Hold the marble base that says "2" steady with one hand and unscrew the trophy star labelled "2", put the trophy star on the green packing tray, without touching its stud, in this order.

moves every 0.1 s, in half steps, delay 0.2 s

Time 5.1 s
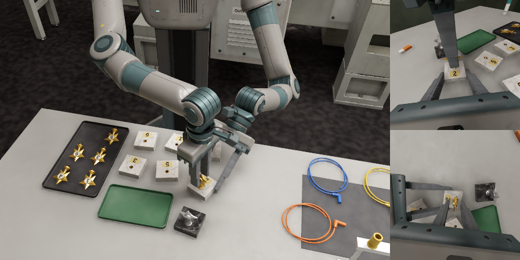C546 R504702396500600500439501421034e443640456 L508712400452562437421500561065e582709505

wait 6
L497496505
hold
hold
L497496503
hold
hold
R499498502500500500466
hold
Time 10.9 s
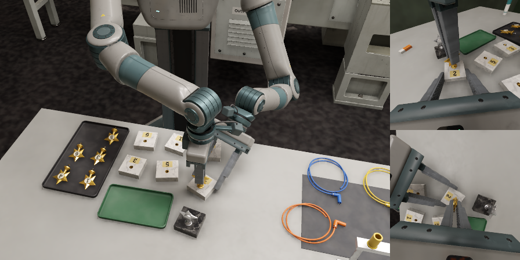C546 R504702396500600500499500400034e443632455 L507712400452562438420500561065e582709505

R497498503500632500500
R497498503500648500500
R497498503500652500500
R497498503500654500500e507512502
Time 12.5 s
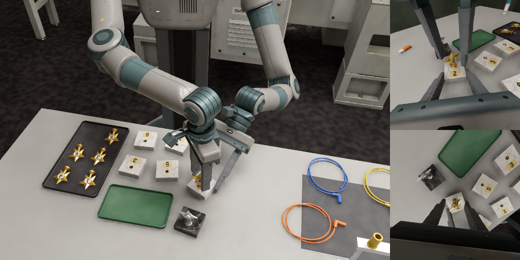C546 R504702395500600500473500596060e443636456 L507712400452562438421500561065e582709505

hold
hold
R497496505500452500460
R497496505500404500460
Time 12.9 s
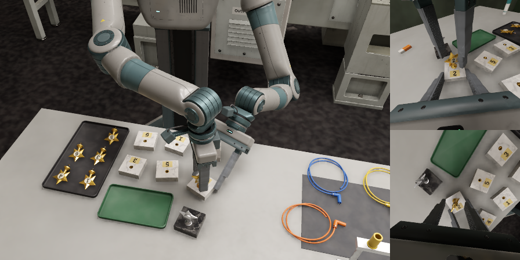C546 R504702395500600500478500598060e443636456 L507712400452562438421500561065e582709505

R497496503500366500460
R499498502500354500476
R499498502500348500500
R499498502499346498500
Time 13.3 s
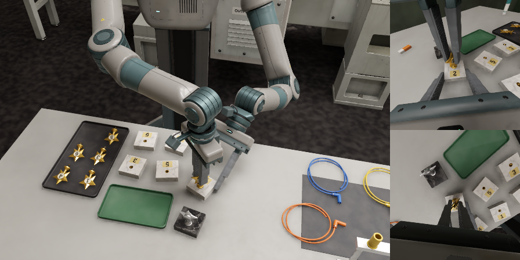C546 R504702396500600500434500575011e443635455 L507712400452562438421500561065e582709505

R499498502499346498500
R497498503499346498500
R497498503500346500500
R499498502500346500500
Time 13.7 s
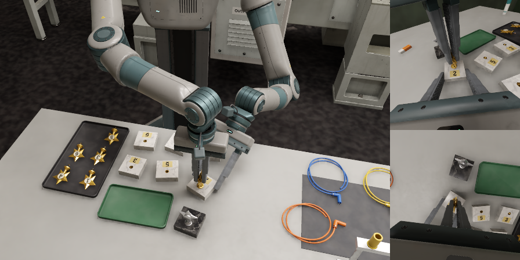C546 R504702396500600500400500500010e442633455 L507712400452562438421500561065e582709505

R499498502498346501500
R499498502498346501500
R499498502500346500500
R497498503500346500500
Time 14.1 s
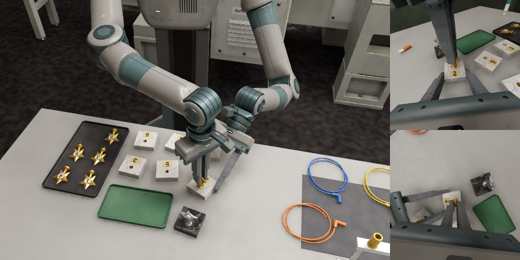C546 R504702396500600500434500425010e442632455 L507712400452562437420500561065e582709505

R499498502500382500540
R497498503500470500540
R497498503500558500536
R497496503500618500500e505512505
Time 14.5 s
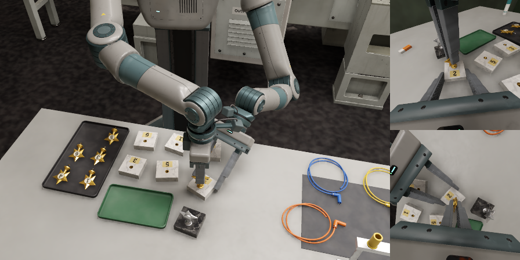C546 R504702395500600500504500400040e442631455 L507712400452562437421500561065e582709505

R497498505500644500500
R499498504500652500500
R499498504500654500500
R499498502500654500500
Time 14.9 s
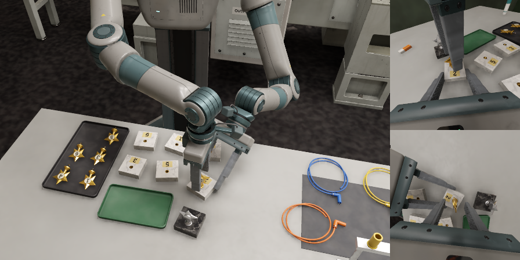C546 R504702396500600500448500415060e442633455 L507712400452562438421500561065e582709505

R497498503500654500500
R497498503500652500500
R497496503500652500500
R499496502500654500500
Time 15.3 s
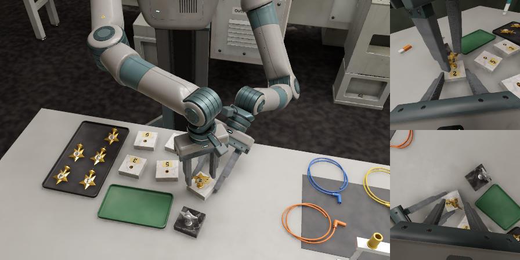C546 R504702396500600501401500484060e442634455 L507712400452562438421500561065e582709505

R499496502500654500500
R499498502500654500500
R497498505500652500460
R497498505500594500460
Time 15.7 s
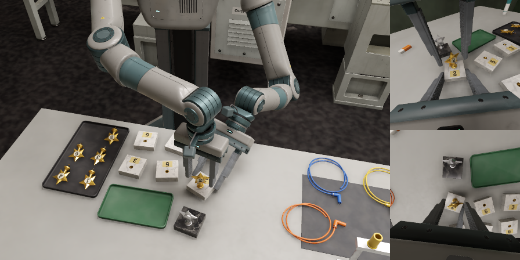C546 R504702395501600500423500564060e442635455 L507712400452562438421500561065e582709505

R497498503500502500460
R497498503500420500469e511500501
R499498502500372500500
R499498502498354501500
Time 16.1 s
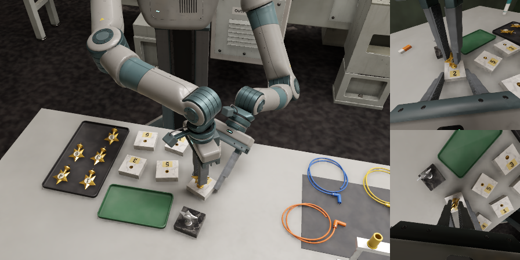C546 R504702396501600500455500589013e442635455 L507712400452562438421500561065e582709505

R499498502498348501500
R497498503498346501500
R497498503500346500500
R497498503498346501500
